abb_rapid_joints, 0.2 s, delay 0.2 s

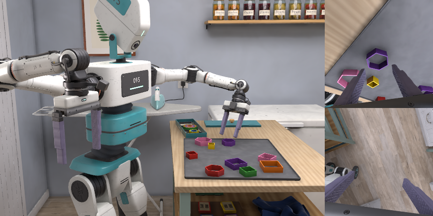R joints 36 108 -23 104 108 -100 7, 308 -522 1096, 0 0 -100, 0 -100 0, 128. L joints 81 75 -90 79 -64 86 -102, 418 422 923, -10 -45 -89, 98 -21 0, 69. Torso joints 391. Base. Camera 975 -1213 1418, -49 85 -21, 87 50 -1
T_ROB_R: MoveAbsJ [36.1,108.0,-23.1,104.3,107.8,-99.8,6.8], vmax, fine, tool0;
T_ROB_R: g_MoveTo 128.0;
T_ROB_L: MoveAbsJ [80.8,75.4,-89.7,78.9,-63.7,86.1,-101.6], vmax, fine, tool0;
T_ROB_L: g_MoveTo 69.3;
Set_torso [391.1];
Set_base [0.0,0.0,0.0];

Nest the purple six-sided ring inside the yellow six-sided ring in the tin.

T_ROB_L: MoveAbsJ [78.6,75.1,-90.2,78.4,-63.7,83.6,-103.0], vmax, fine, tool0;
Set_base [-0.2,0.0,0.0];
